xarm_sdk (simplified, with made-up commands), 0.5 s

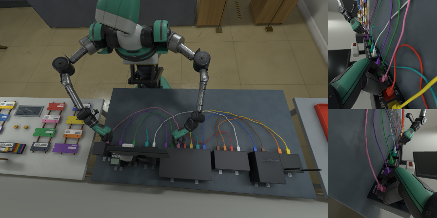R 713 -116 46, 69 -1 -72, -2 100 -4, 6, tips 17 32 124, 16 62 126, 7 45 62, -10 43 56, -22 42 51. L 711 332 47, 71 3 -71, 0 100 5, 6, tips 17 -33 124, 16 -63 126, 7 -45 63, -10 -43 56, -22 -42 51. Base. Camera 875 330 939, -41 -11 -91, -7 99 -8
right.set_servo_cartesian([713.4, -116.5, 46.2, -176.9, 43.9, -176.6])
right.set_gripper_position(55)
right.move_thumb(16.6, 32.2, 123.9)
right.move_index(15.8, 61.8, 126.2)
right.move_middle(6.8, 45.1, 62.3)
right.move_ring(-10.1, 42.6, 56.1)
right.move_little(-21.9, 41.7, 50.6)
left.set_servo_cartesian([711.1, 331.9, 47.1, 176.3, 45.0, 177.6])
left.set_gripper_position(51)
left.move_thumb(16.8, -33.1, 123.8)
left.move_index(16.2, -62.8, 126.0)
left.move_middle(6.8, -45.1, 62.7)
left.move_ring(-10.0, -43.3, 56.3)
left.move_little(-21.7, -41.8, 51.2)
base.move(0.0, 0.0, 0.0)

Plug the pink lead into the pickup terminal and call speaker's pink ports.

right.set_servo_cartesian([706.8, -116.9, 50.6, -176.8, 43.4, -176.6])
right.set_gripper_position(101)
right.move_thumb(16.2, 27.7, 123.9)
right.move_index(15.4, 66.4, 125.2)
right.move_middle(6.3, 42.9, 70.9)
right.move_ring(-10.0, 40.7, 64.3)
right.move_little(-21.2, 39.8, 56.2)
left.set_servo_cartesian([705.5, 331.8, 51.1, 176.3, 45.1, 177.6])
left.set_gripper_position(115)
left.move_thumb(16.0, -28.4, 123.8)
left.move_index(15.2, -66.8, 125.5)
left.move_middle(5.8, -43.4, 72.3)
left.move_ring(-9.9, -40.6, 61.7)
left.move_little(-20.9, -38.7, 56.9)
base.move(-0.4, 0.0, 0.0)
